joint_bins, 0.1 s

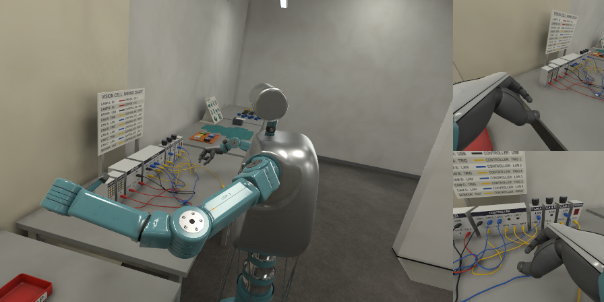R joints -27 56 34 115 77 -44 40, 434 -425 119, 31 61 -73, 89 -45 0, 12, tips 15 27 124, 15 66 125, 7 43 73. L joints 65 65 -39 66 119 -82 -11, 517 402 232, -23 -63 -74, -94 34 0, 12, tips 15 -28 125, 15 -66 125, 6 -43 74. Torso joints 297. Base. Camera 50 1013 694, 16 -94 -31, -97 -22 14

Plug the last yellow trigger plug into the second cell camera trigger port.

126 125 134 120 151 117 94 32 128 128 128 128 128 128 128 128 128 128 128 128 128 128 128 128 32 128 128 128 128 128 128 128 128 128 128 128 128 128
